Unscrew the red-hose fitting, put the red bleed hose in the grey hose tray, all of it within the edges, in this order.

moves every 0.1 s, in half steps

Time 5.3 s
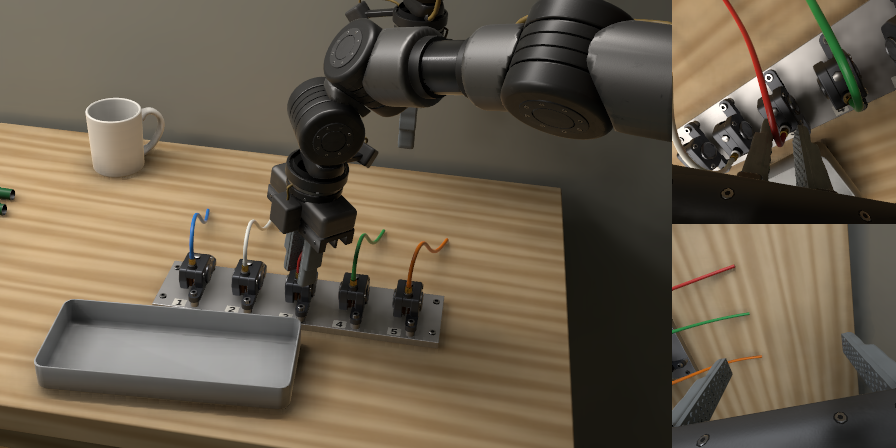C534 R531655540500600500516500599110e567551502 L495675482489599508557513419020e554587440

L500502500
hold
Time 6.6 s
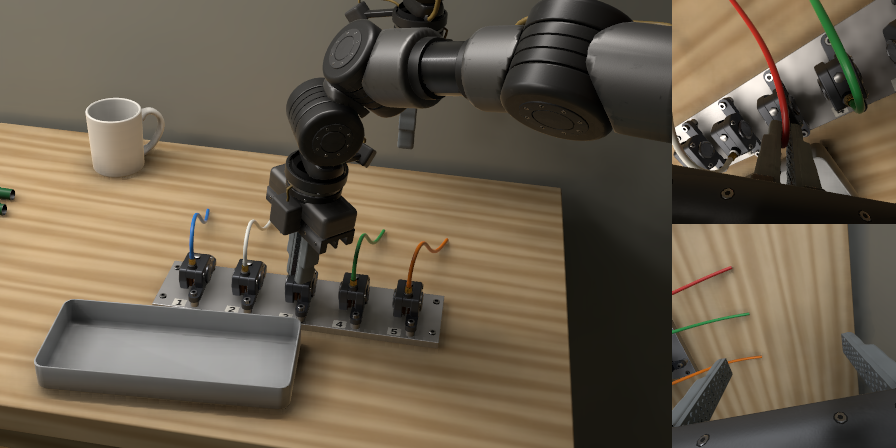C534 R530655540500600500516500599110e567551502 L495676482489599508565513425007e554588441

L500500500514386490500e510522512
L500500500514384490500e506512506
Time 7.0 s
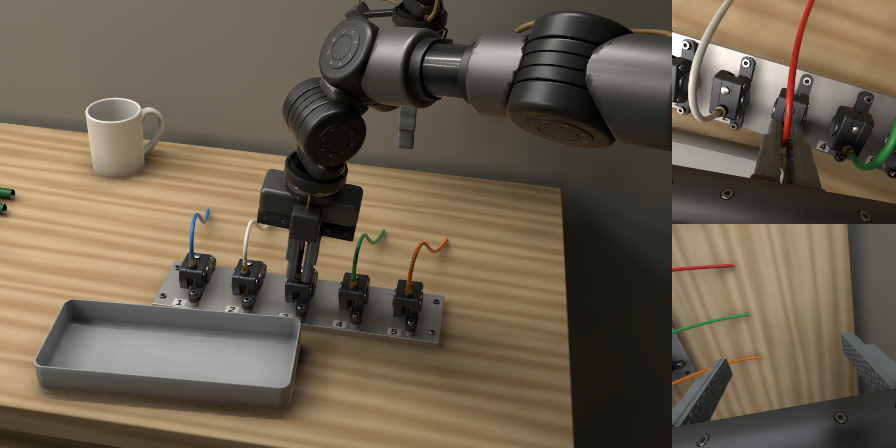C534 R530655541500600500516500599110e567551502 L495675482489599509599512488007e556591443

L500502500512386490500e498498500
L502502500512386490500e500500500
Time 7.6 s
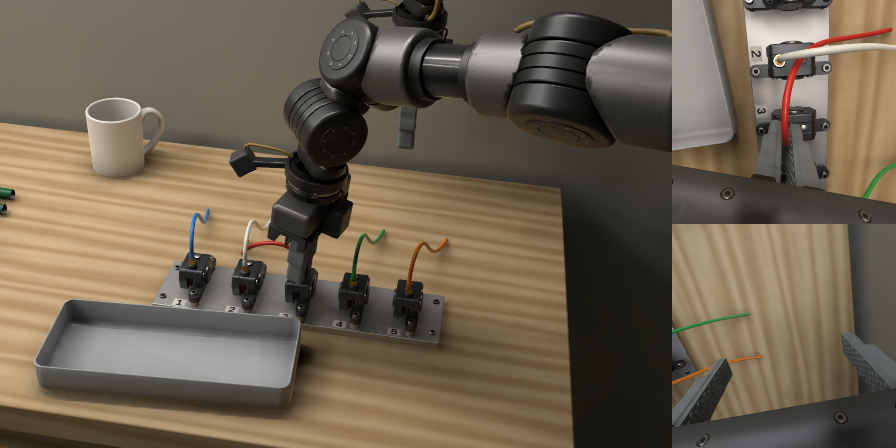C534 R530655540500600500516500599110e567551502 L495675482488599509543497590007e556591443

L502500500508424492500
L502500500504466496510
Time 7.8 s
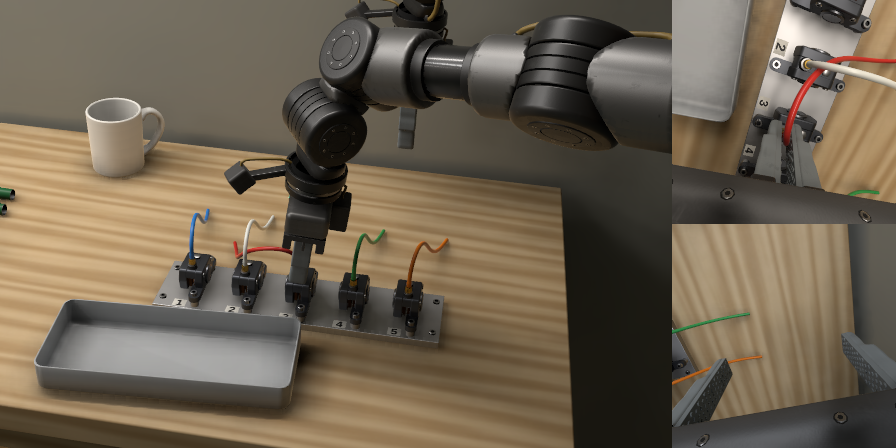C534 R530655540500600500516500599110e567551502 L495675482489599508503492600007e557592444

L502500502498530502500
L502500502492584506500
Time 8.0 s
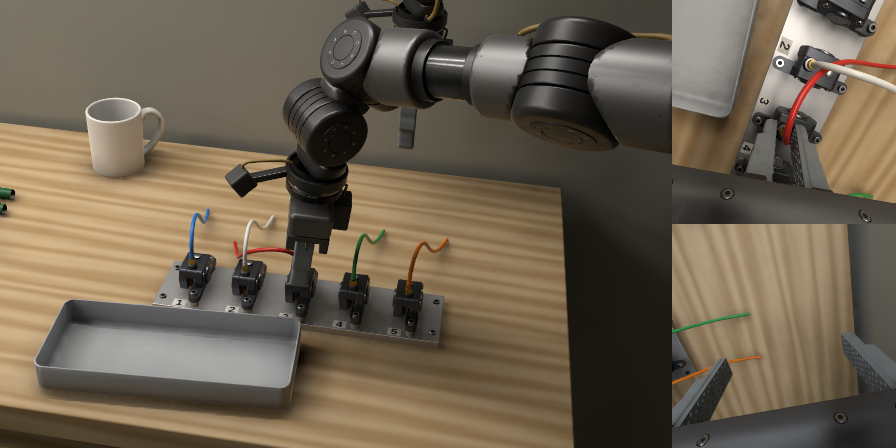C534 R531655541500600500516500599110e567551502 L495676482489599508508492599017e557592444

L498500498488612510500
L500502498488616510500
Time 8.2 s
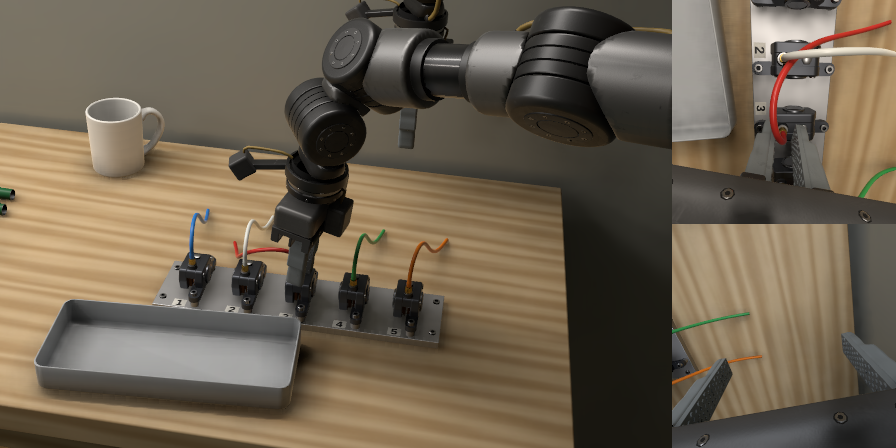C534 R531655540500600500516500599110e567551502 L495676482489599508546498589017e555589442

L500500500488616510500e488474484
L500498500488614510500e494490496
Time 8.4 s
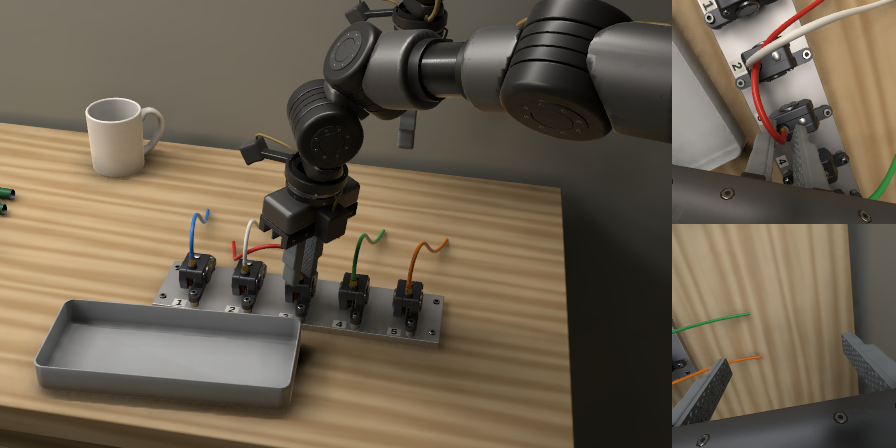C534 R530655540500600500516500599110e567551502 L495676482489599509578503563017e553586440

L500498500488616510500e500500498
L500500500488616510500e500502500
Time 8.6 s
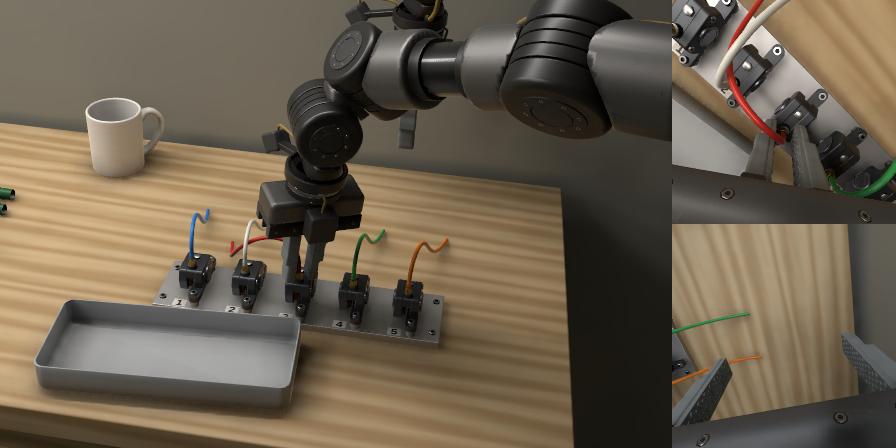C534 R531655540500600500516500599110e567551502 L495676482489599509593507536017e553586440

L500500500488616510500e500500500
L502500500488608510483e500498500
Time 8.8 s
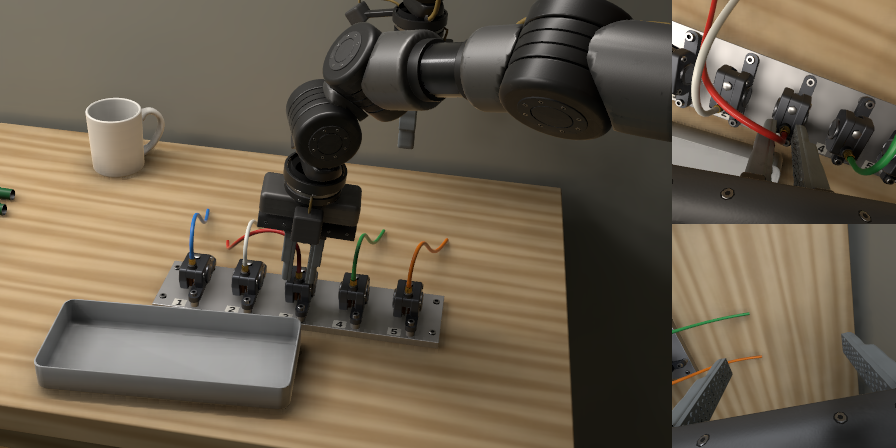C534 R530655540500600500516500599110e567551502 L495676482489599509598512485017e553586440

L502500502492578508500
hold
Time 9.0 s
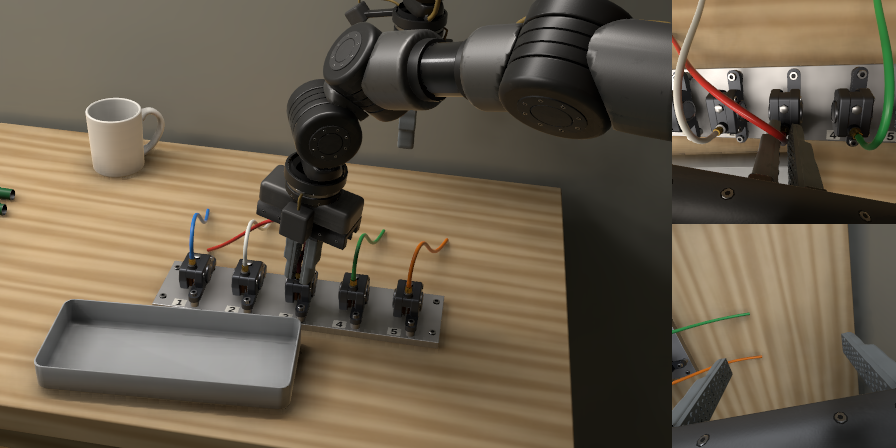C534 R530655540500600500516500599110e567551502 L495676482489599509588514455008e553586439

L500500500504470498500e504518508
L500500500508418494500
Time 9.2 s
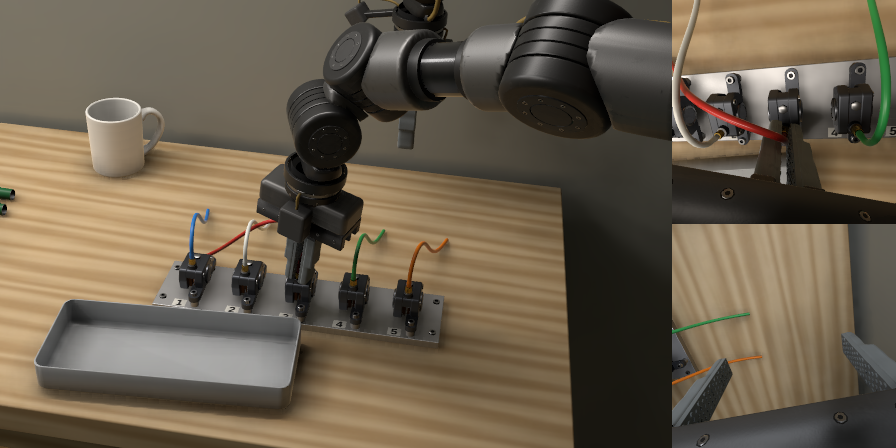C534 R530655540500600500516500599110e567551502 L495676482489599509591513460007e553587440

L500500500512388490500e516532520
L500500500514382490500e508518512
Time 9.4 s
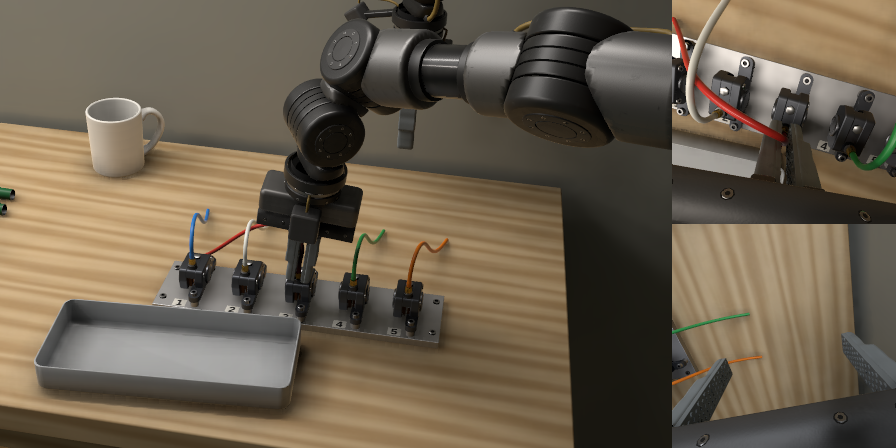C534 R530655540500600500516500599110e567551502 L495676482489599508598512487007e555591442

L502500500514384490500e502506500
L502500500512384490500e500498500
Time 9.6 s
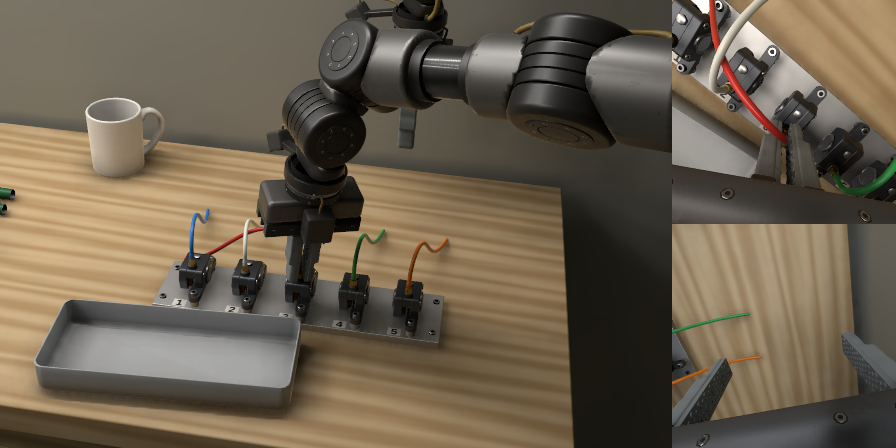C534 R530655541500600500516500599110e567551502 L495676482489599509592507539007e556591443

L502500500512384490500e500498500
L502500500512384490500e500500500
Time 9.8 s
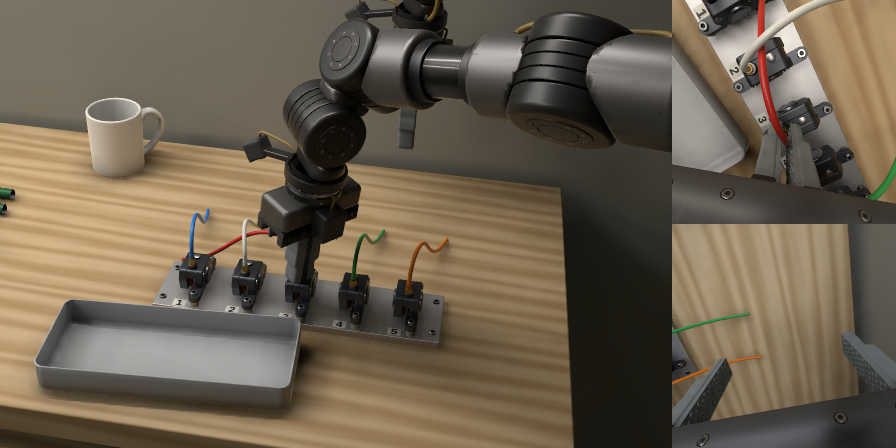C534 R530655540500600500516500599110e567551502 L495676482489599509569502572007e556591443

L502500500514384488500e500504502
L502500500514390488500e504508506
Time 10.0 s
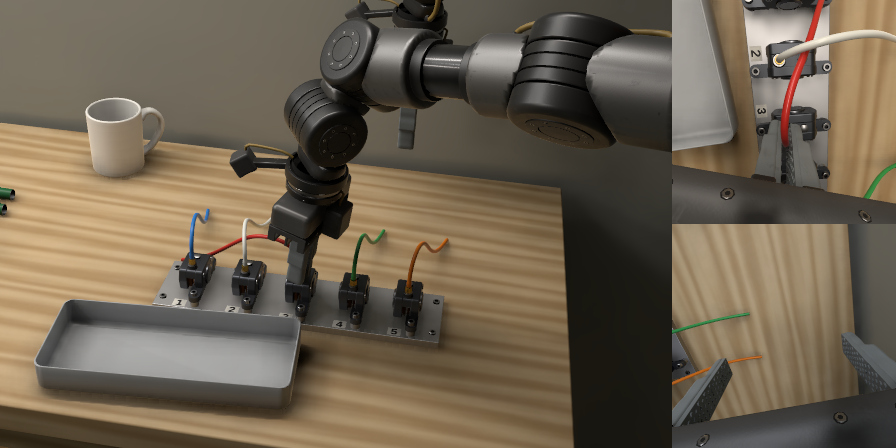C534 R530655540500600500516500599110e567551502 L495676482488599508543498590007e556591443

L502500500510422492500e504506504
L502500502504466496510e500498498
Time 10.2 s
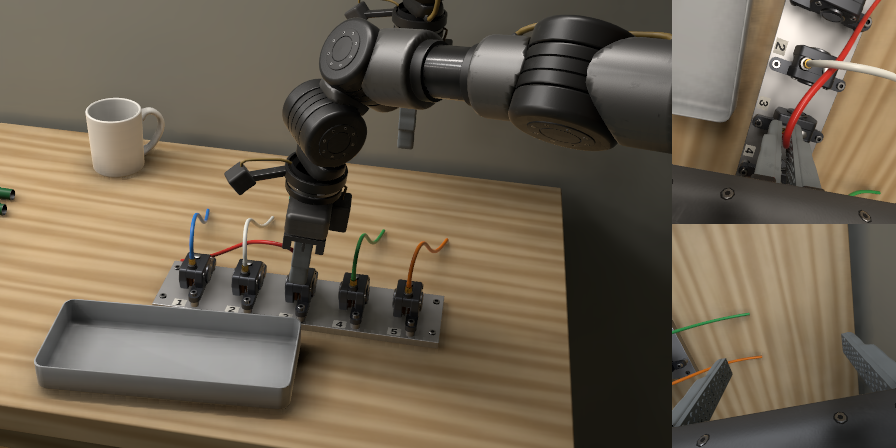C534 R530655540500600500516500599110e567551502 L495676482489599508503492600007e557592444

L502500502498530502500
L502500502492584506500
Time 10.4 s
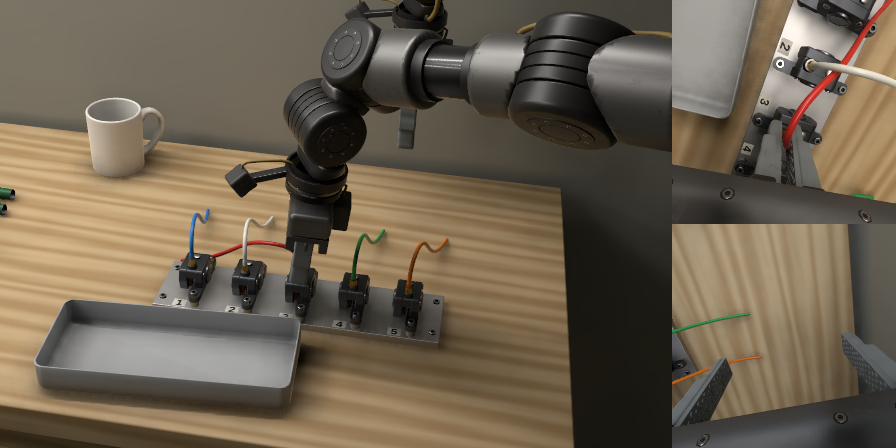C534 R530655540500600500516500599110e567551502 L495676482489599508508493599007e556591443

L500500500490612510500
L498498498488616510500
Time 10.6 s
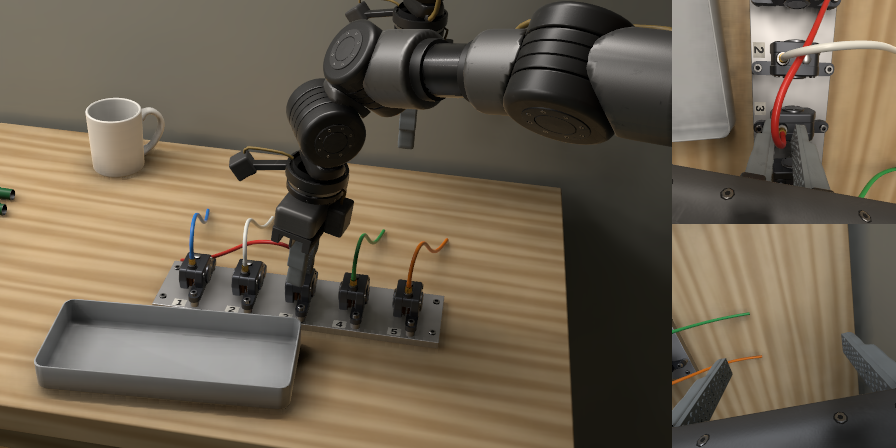C534 R531655540500600500516500599110e567551502 L495676482489599509546497589017e554588441

L500498498488616510500e494488492
L502500500488616510500e500502500
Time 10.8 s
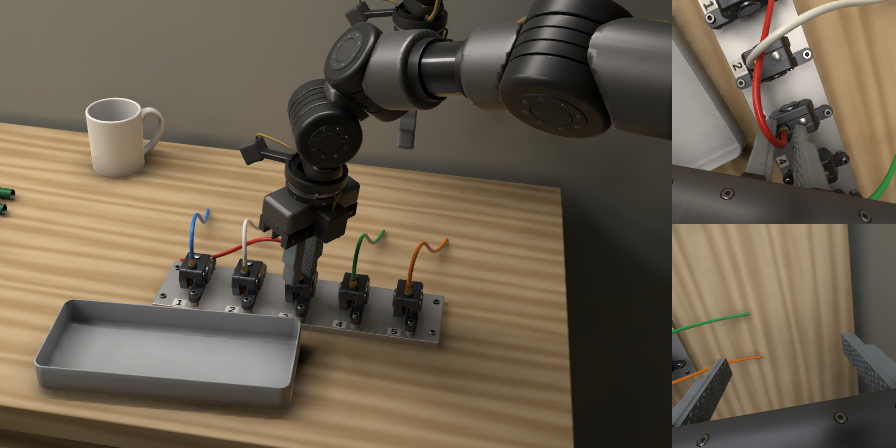C534 R531655540500600500516500599110e567551502 L495676482489599509577503563017e553586440

L500500500488616510500e502506500
L500502500486616510500e504502502
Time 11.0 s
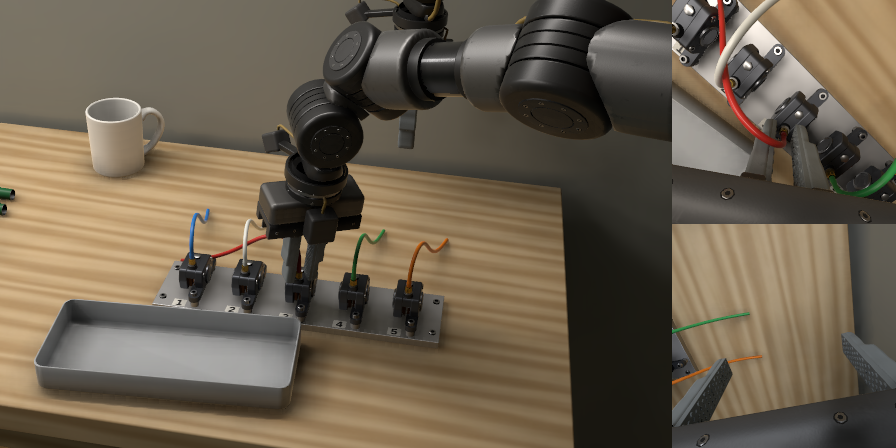C534 R531655540500600500516500599110e567551502 L495676482489599509596508527017e553586439

L500500502486618510500e502500504
L500498500488610510483e502500500
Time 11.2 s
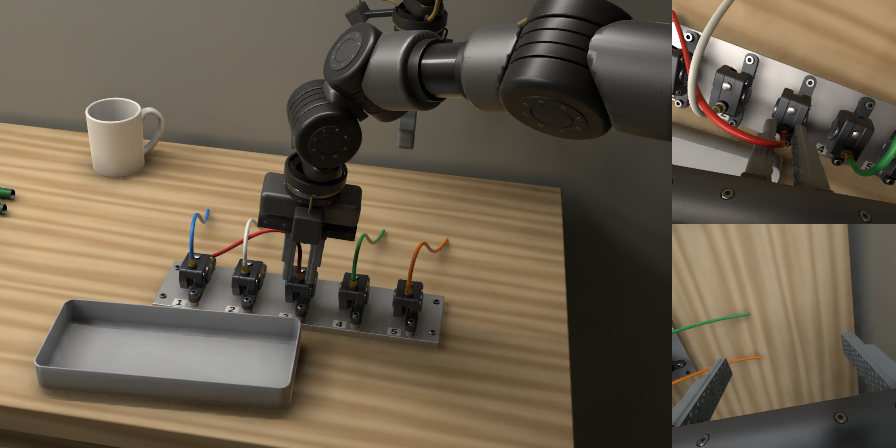C534 R530655540500600500516500599110e567551502 L495676482489599508598512485017e553586440

L502500500492578508500
hold
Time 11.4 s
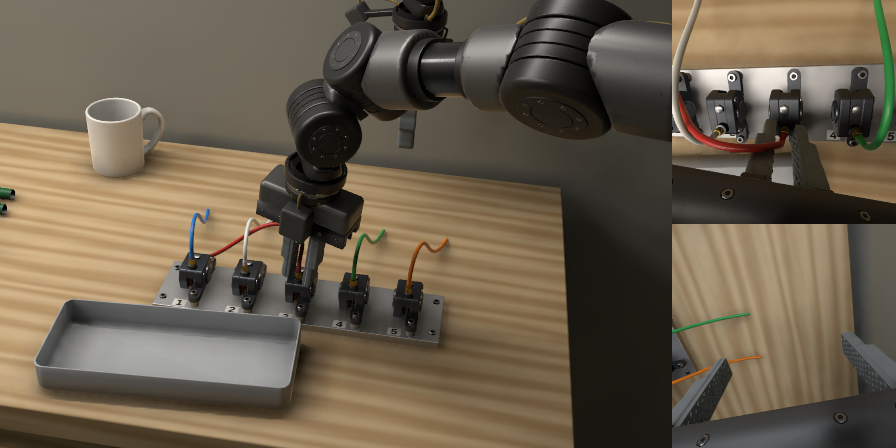C534 R530654540500600500516500599110e567551502 L495676482489599509588514455011e553586440

L500500500504470498500
L500500500510416492500
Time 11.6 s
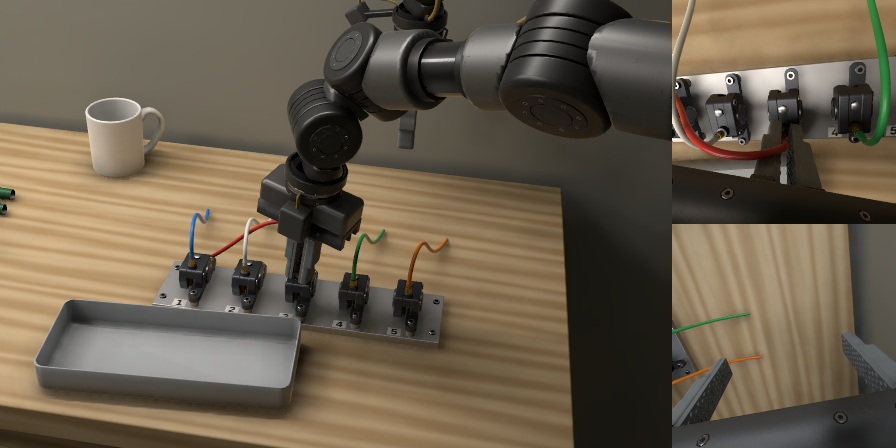C534 R530655540500600500516500599110e567551502 L495676482489599509590514459007e553586440

L500500500512388490500
L500500500512384490500e514522516
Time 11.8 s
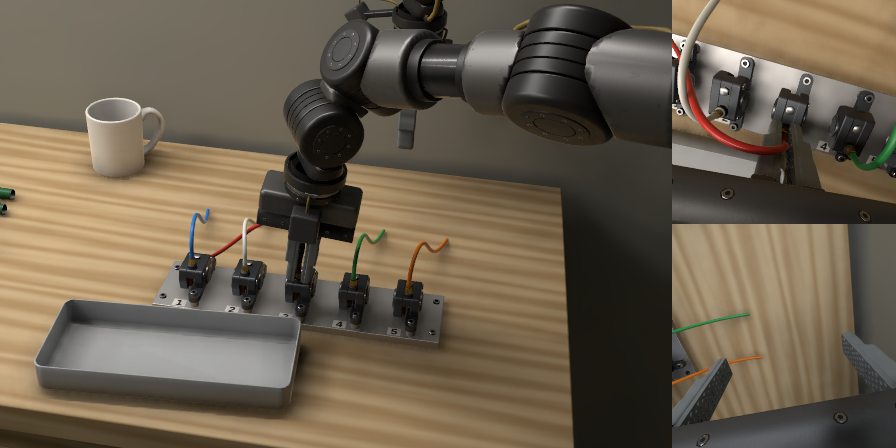C534 R530655540500600500516500599110e567551502 L495676482490599509599511498007e555590442

L500500500512382490500e504506506
L502500500514384490500e496500498
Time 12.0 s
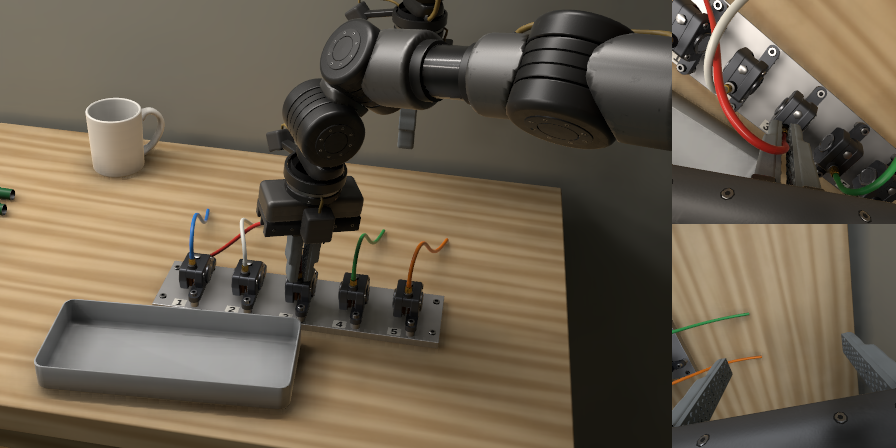C534 R531655541500600500516500599110e567551502 L495676482489599508592507539007e556591443

L502500500514384490500e498500498
L502500500514384490500e500502498
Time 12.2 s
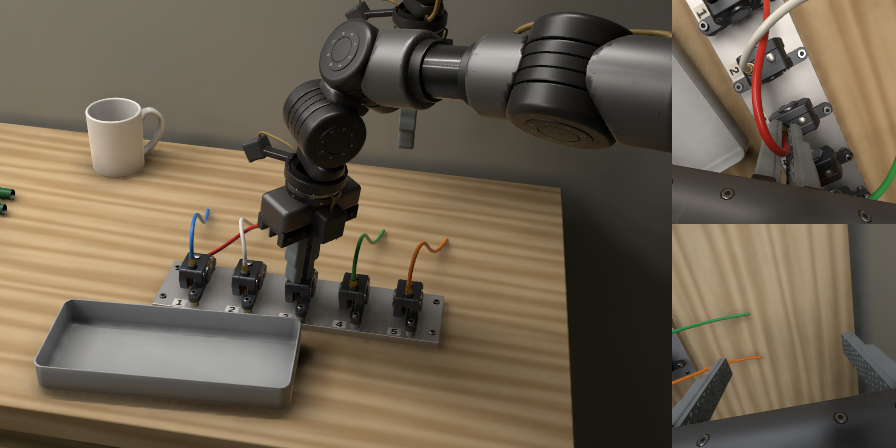C534 R530655540500600500516500599110e567551502 L495676482489599509576503565007e556591443

L502500500512384490500e504506506
L502500500512392490500e506508506
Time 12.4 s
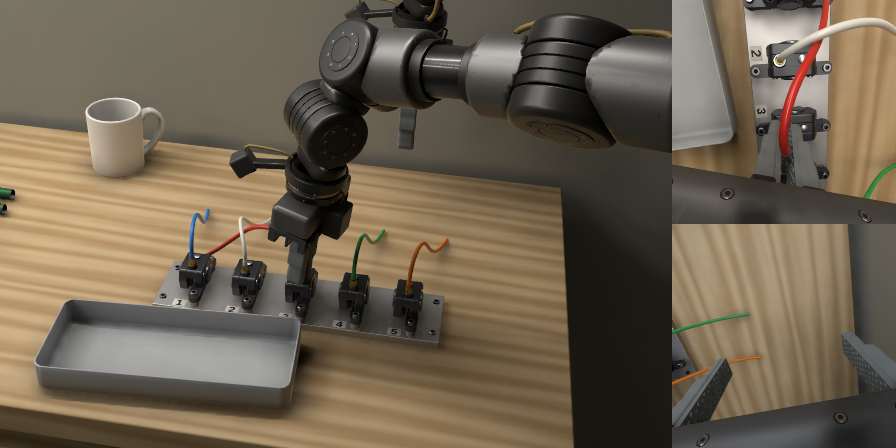C534 R530655540500600500516500599110e567551502 L495676482488599509543497590007e556592443

L502500500510424492500e504506504
L502500502506460494500
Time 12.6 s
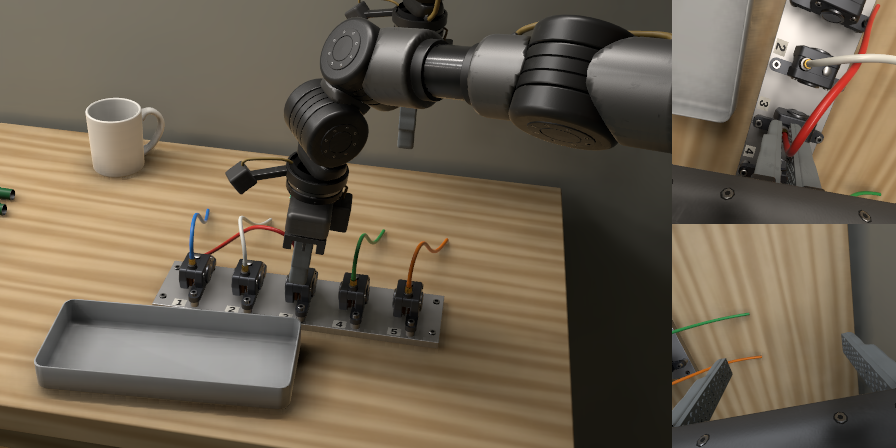C534 R530655541500600500516500599110e567551502 L495676482488599508503492600007e557592444

L502500502504484496500
hold
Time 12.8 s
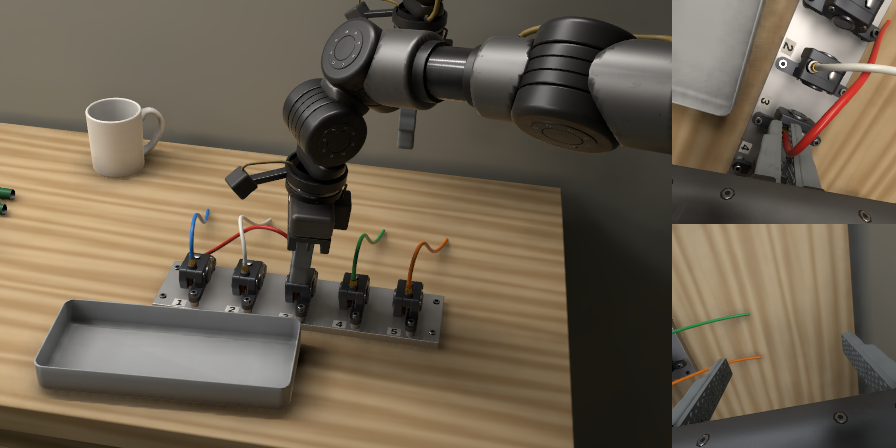C534 R530655540500600500516500599110e567551502 L495676482489599508496492600007e558593445

hold
hold
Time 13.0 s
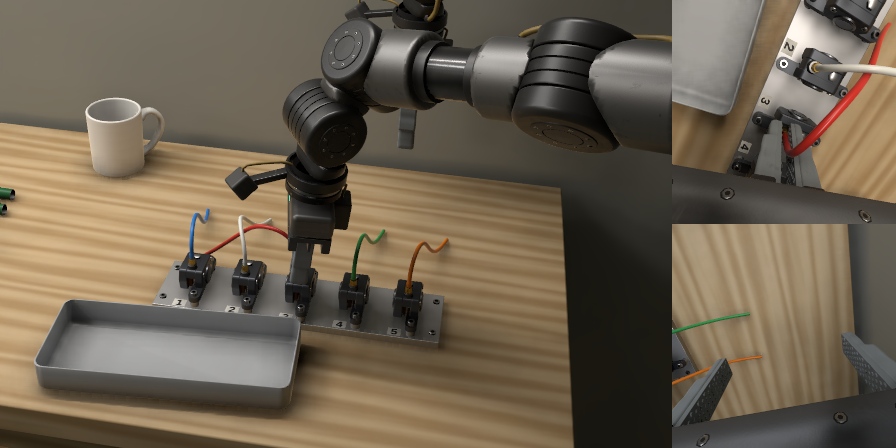C534 R530655540500600500516500599110e567551502 L495676482489599508495491600007e558593445

hold
L502500502502502500510
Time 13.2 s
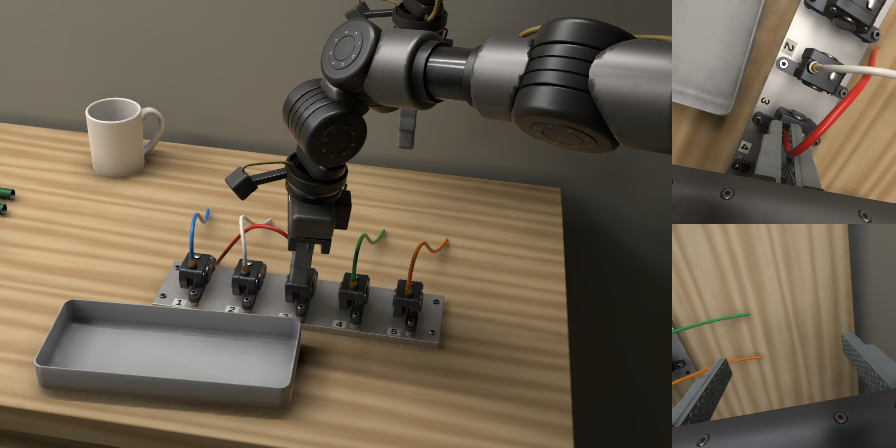C534 R530655540500600500516500599110e567551502 L495676482489599508495491600007e558593445

hold
hold
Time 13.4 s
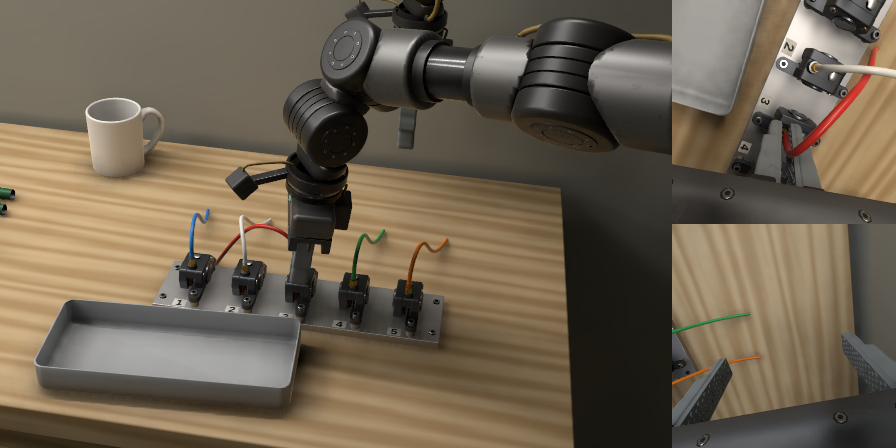C534 R530655540500600500516500599110e567551502 L495676482489599508496491600010e557593445

hold
hold
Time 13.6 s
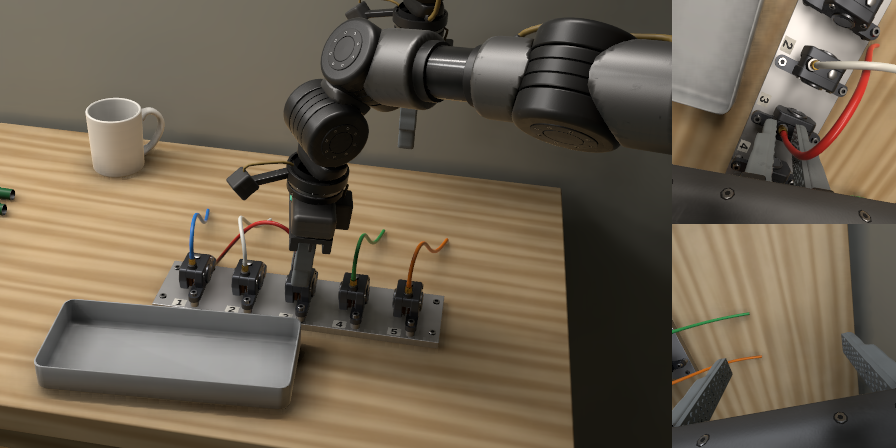C534 R531655540500600500516500599110e567551502 L495676482489599508496491600017e557593445

hold
L498500498498524502500e488488488
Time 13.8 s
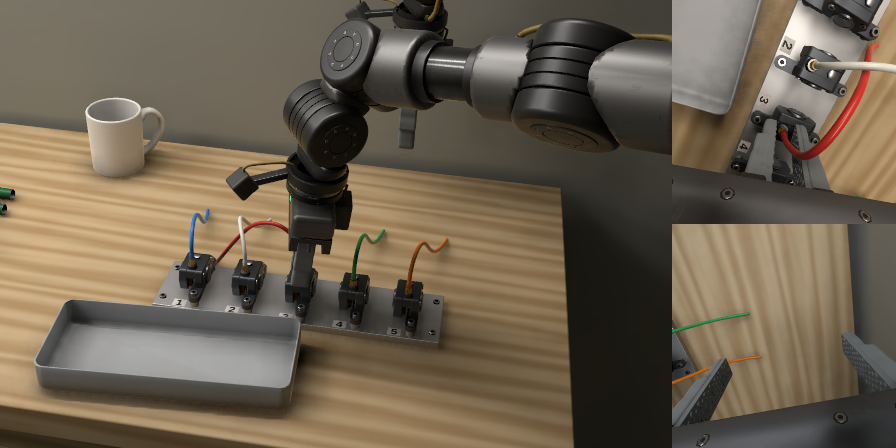C534 R531655540500600500516500599110e567551502 L495676482489599509497491600017e557593445

L500500500492568506500
L500498498488602510500
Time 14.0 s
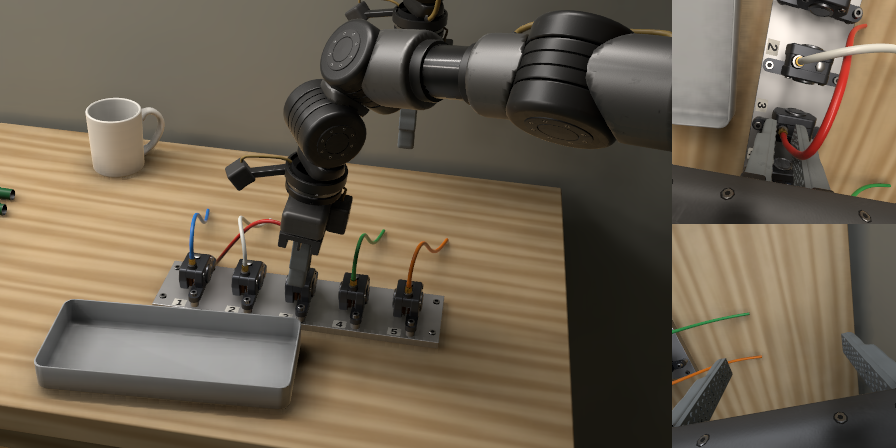C534 R530655540500600500516500599110e567551502 L495676482489599509526495596017e556591443

L502498500488614510500
L500498498488616510500e488478486
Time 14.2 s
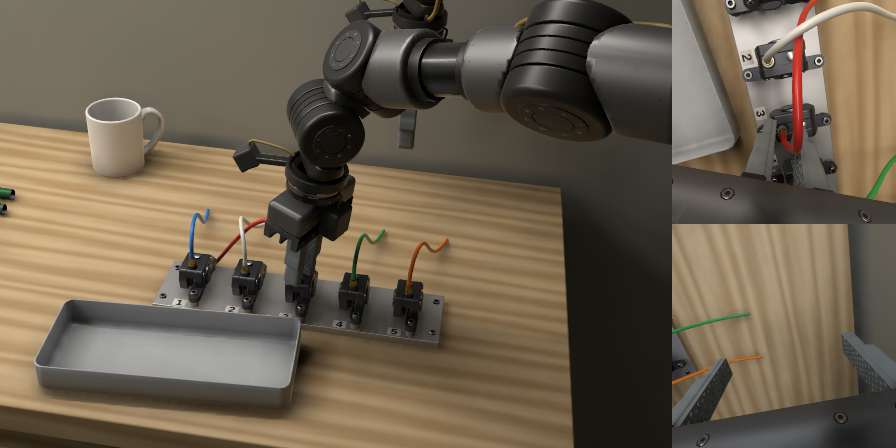C534 R530655540500600500516500599110e567551502 L495676482489599509563500577017e554587440

L500500500488614510500e496492496
L500500500488614510500e498500500
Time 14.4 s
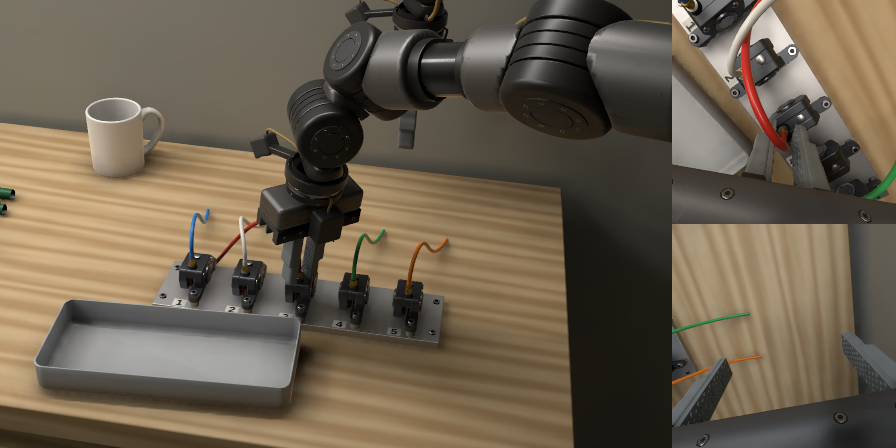C534 R531655540500600500516500599110e567551502 L495676482489599509589506546017e553586440

L500498500488616510500e500502500
L500498500486616510500e502500504
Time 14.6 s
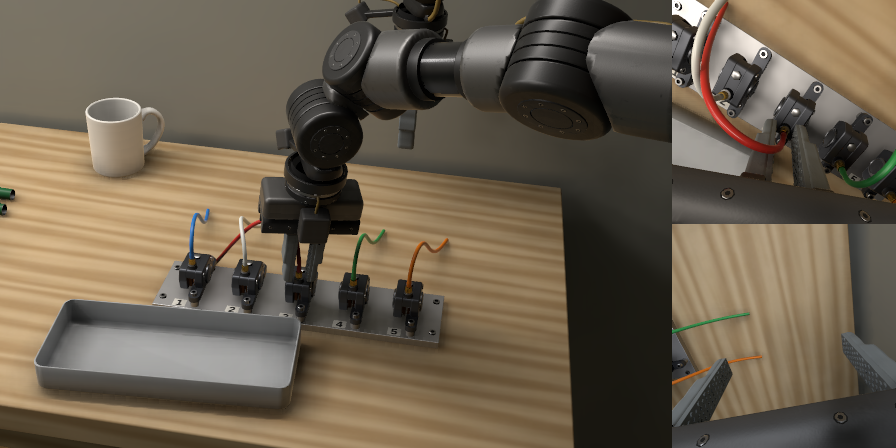C534 R530655540500600500516500599110e567551502 L495676482489599509599510506017e553586439

L502500500486616512500e500498500
L502500500490596510483
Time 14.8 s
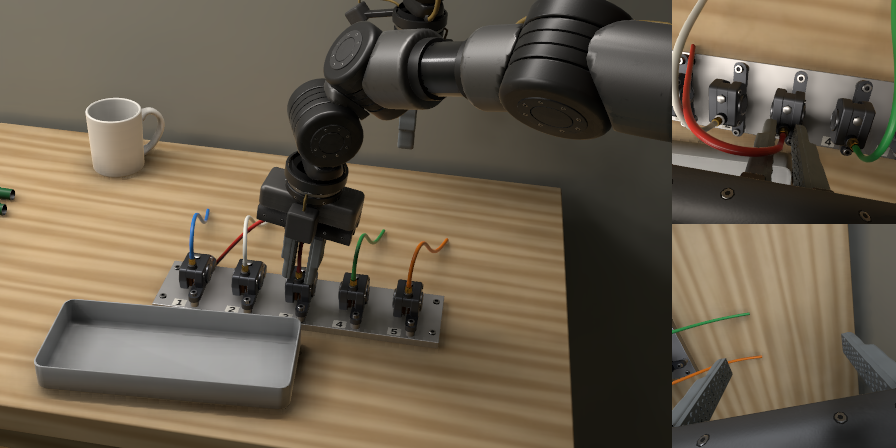C534 R530654540500600500516500599110e567551502 L495676482489599509593514466017e553586440

L500498500494558506500
L500498500500502500500e506512504
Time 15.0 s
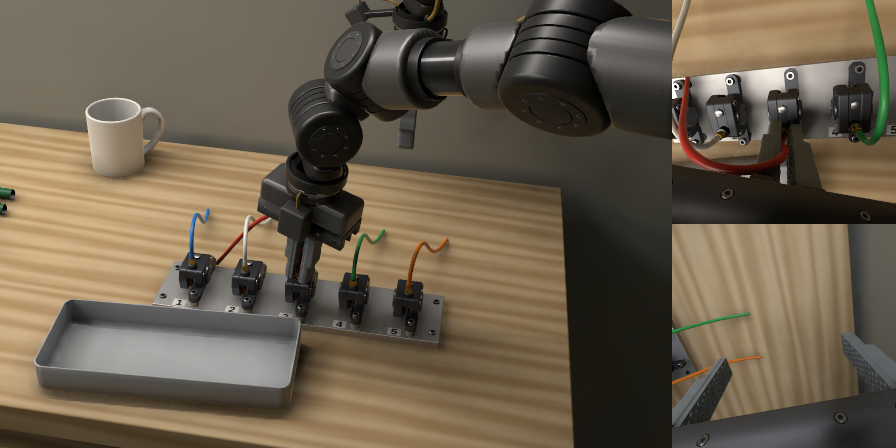C534 R530655540500600500516500599110e567551502 L495676482489599509587514453008e553585439

L500498500506440494500e514528516
L500498500512398492500
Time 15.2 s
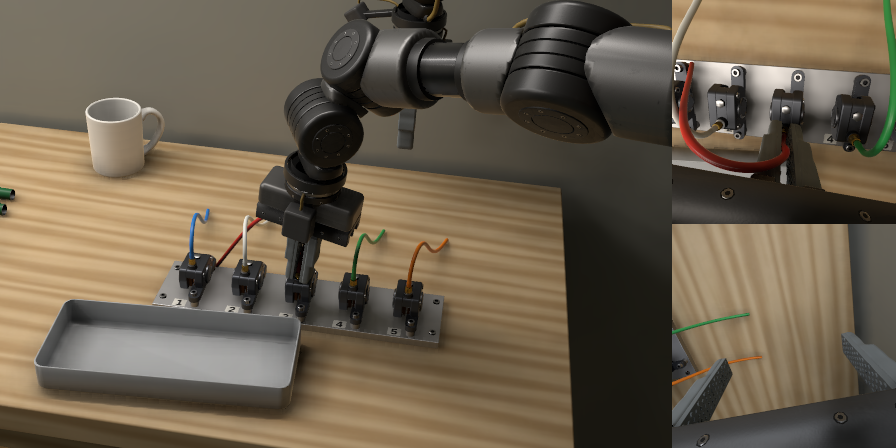C534 R530655541500600500516500599110e567551502 L495676482490599508597512477007e554588441

L500500500512384490500e512518512
L500500500514384490500e504510506
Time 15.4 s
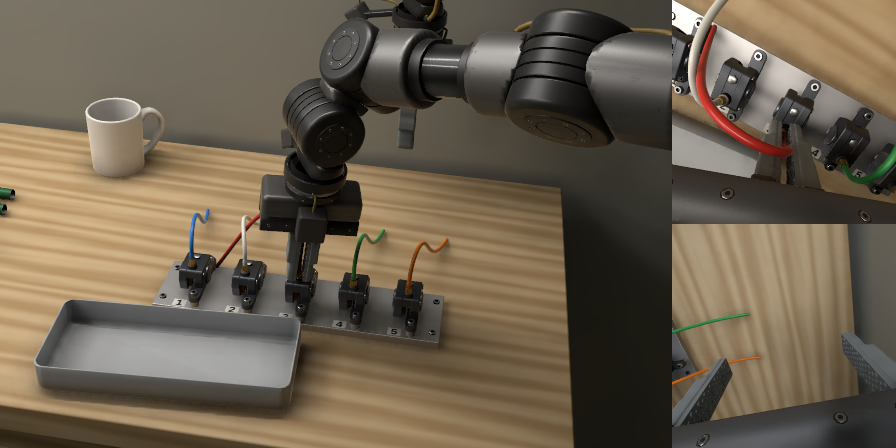C534 R530655540500600500516500599110e567551502 L495676482490599509598509519007e555590442

L502500500512384490500e502502502
L502500500512384490500e500498498
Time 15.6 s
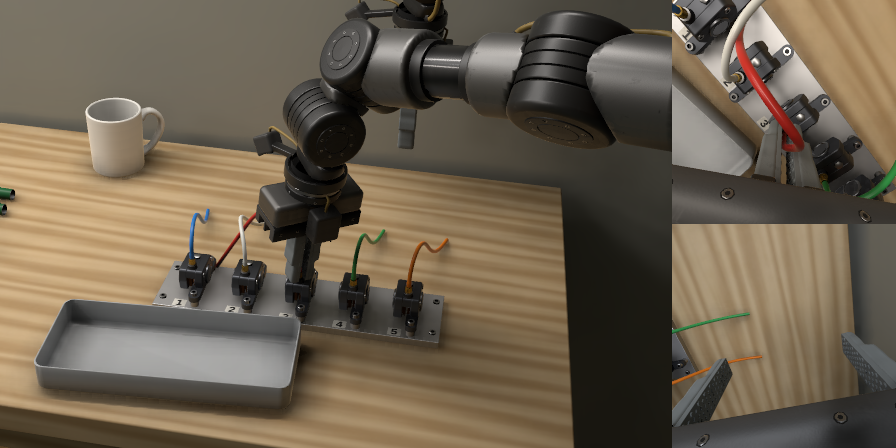C534 R530655540500600500516500599110e567551502 L495676482489599509582504558007e556591443

L502500500512384490500e500500502
L502500500514386490500e500504500
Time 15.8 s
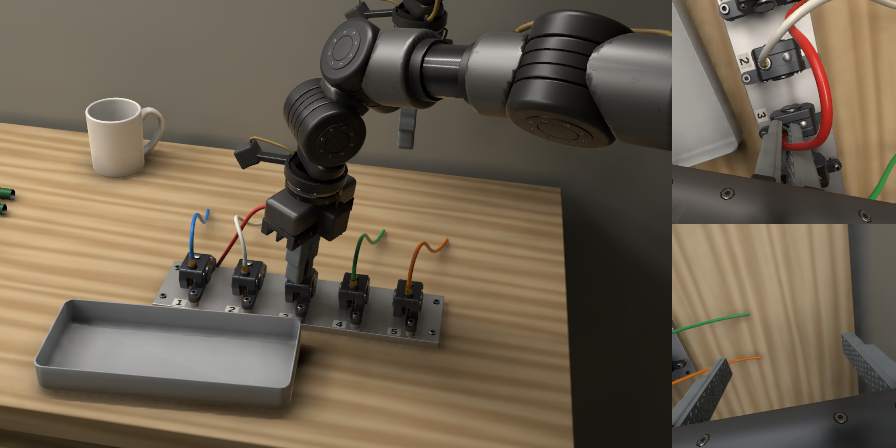C534 R530655540500600500516500599110e567551502 L495676482488599508552499585007e556591443

L502500500514386490500e506510506
L502500500512406490500e506508506
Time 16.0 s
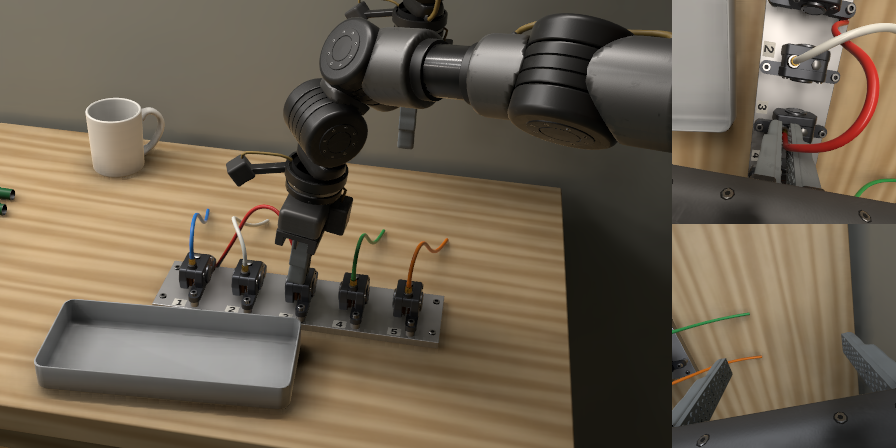C534 R530655540500600500516500599110e567551502 L495676482488599508515494599007e556592443

L502500500508440494500
L502500500502498498510e492492490
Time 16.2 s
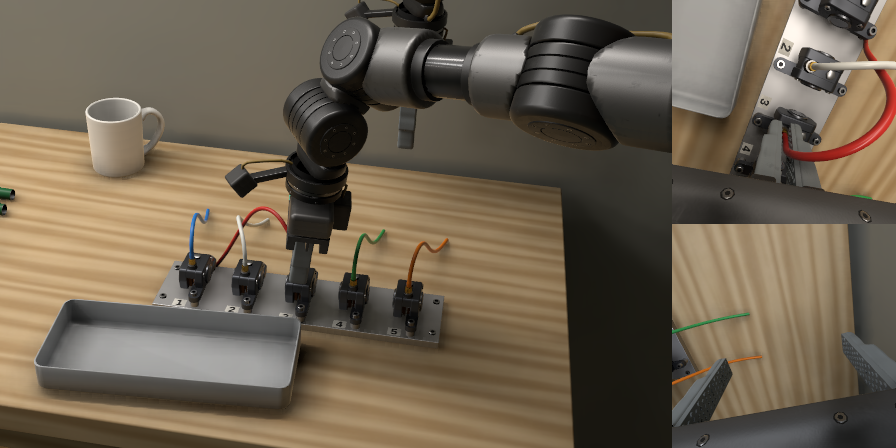C534 R530655540500600500516500599110e567551502 L495676482488599508499492600007e557592444

L502500502494560504500e484476478
L502500502490602508500
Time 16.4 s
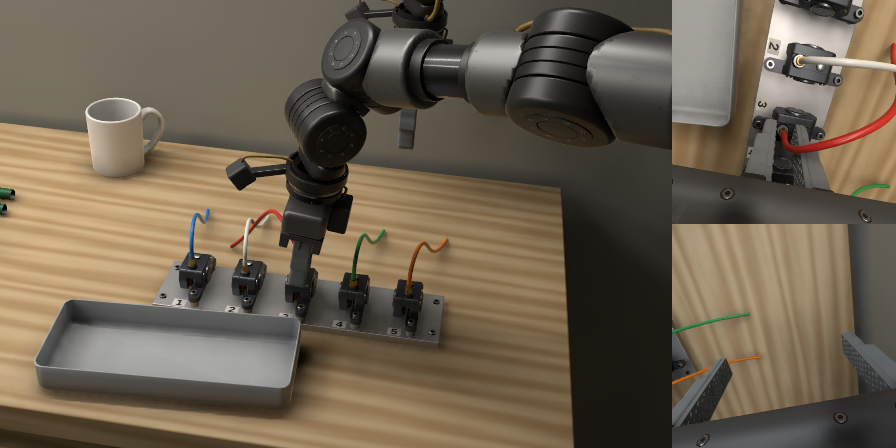C534 R531655540500600500516500599110e567551502 L495676482489599508526495596017e555590442

L500498500488616510500
L500500498488616510500e492486488
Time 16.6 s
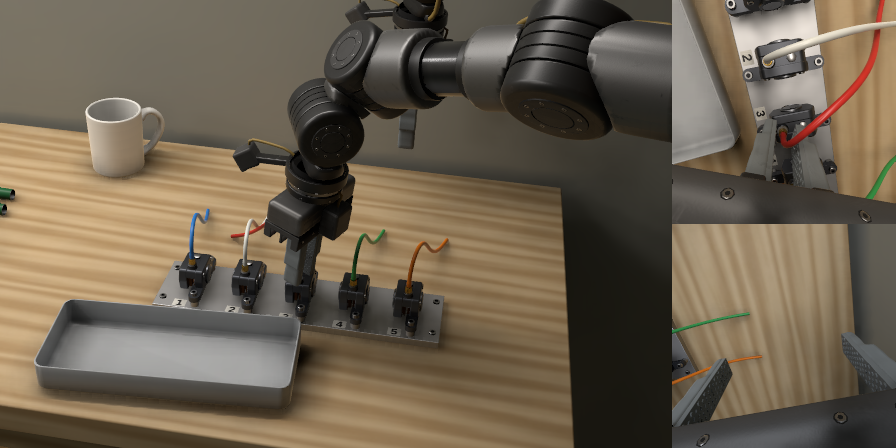C534 R531655540500600500516500599110e567551502 L495676482489599508563501577017e554587440

L500500498488616510500e496498496
L500500500488614510500e500500496
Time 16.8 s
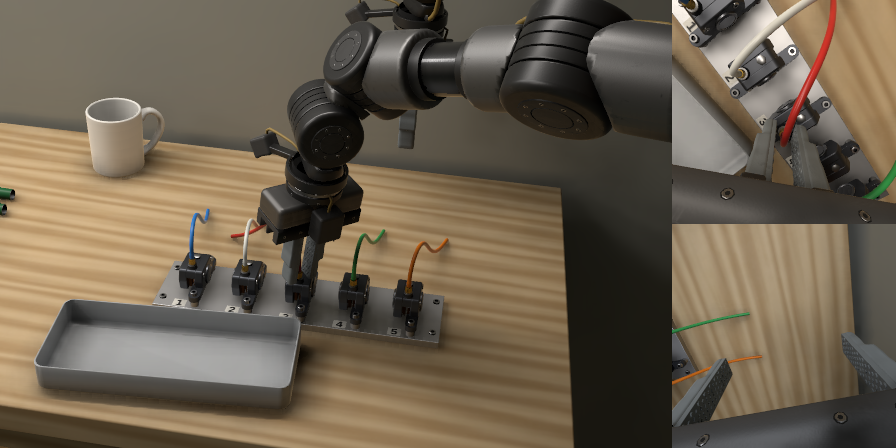C534 R531655540500600500516500599110e567551502 L495676482489599509589506546017e553586440

L500500500488616510500e498502502
L502500500486618510500e502500502
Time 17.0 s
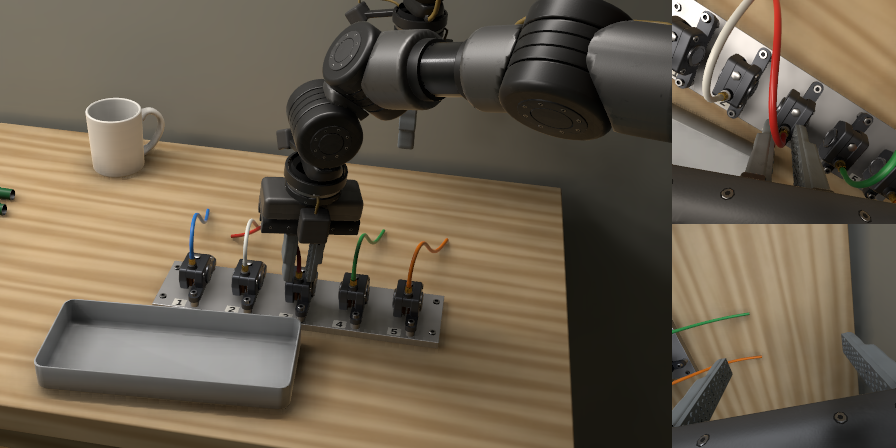C534 R531655540500600500516500599110e567551502 L495676482489599509599511505017e553586439

L502500500486616510500e502500504
L500500500490594508483
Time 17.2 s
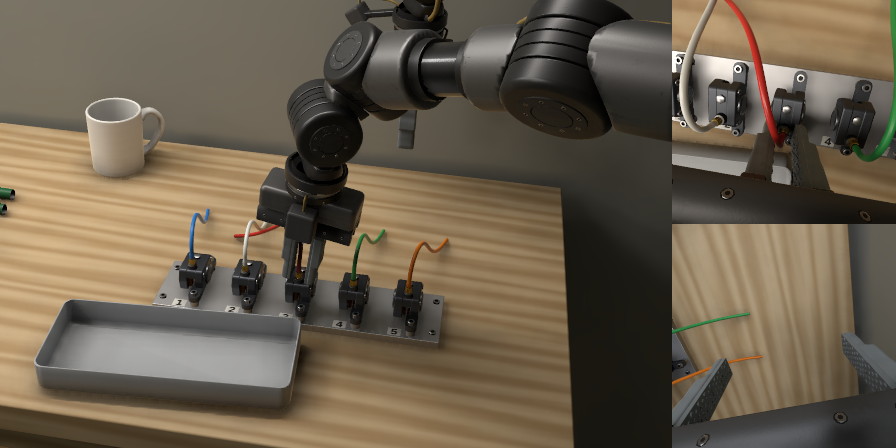C534 R531655540500600500516500599110e567551502 L495676482489599509593513466017e553586440

L500500500494558506500e498498498
L500498500500502502500
